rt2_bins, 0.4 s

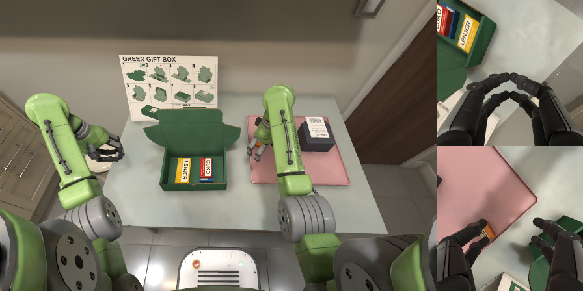R 502 -165 125, -1 0 -100, -71 70 1, 78, tips 19 -47 146, 18 47 146, -18 47 147, -18 -47 146. L 456 364 159, 8 -22 -97, -49 84 -23, 0, tips 19 6 146, 18 -7 146, -18 -7 146, -18 6 146. Base. Head 0 57. Camera 102 1 770, 54 0 -84, 0 -100 0

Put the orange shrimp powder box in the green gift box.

0 182 117 119 129 128 182 97 128 128 128 128 128 128 128 128 128 128 128 128 128 128 128 128 128 128 255 128 128 128 128 128 128 128 128 128 128 128 128 128 128 128 128 128
